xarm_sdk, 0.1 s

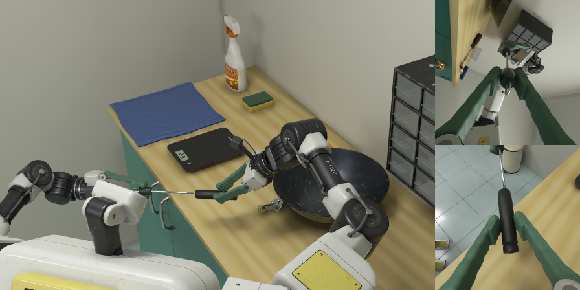R 696 -12 149, 3 74 -67, 98 11 16, 22. L 674 212 129, 11 -99 6, 34 10 94, 21. Camera -717 -575 1310, 77 31 -55, 33 -94 -7
right.set_servo_cartesian([695.7, -12.0, 149.0, 166.5, -46.2, 106.1])
right.set_gripper_position(153)
left.set_servo_cartesian([674.5, 212.0, 128.7, 86.2, 20.3, 4.8])
left.set_gripper_position(146)

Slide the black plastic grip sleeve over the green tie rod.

right.set_servo_cartesian([696.1, -5.0, 148.9, 166.3, -46.3, 106.3])
right.set_gripper_position(0)
left.set_servo_cartesian([674.4, 212.0, 128.8, 86.2, 20.3, 4.8])
left.set_gripper_position(2)
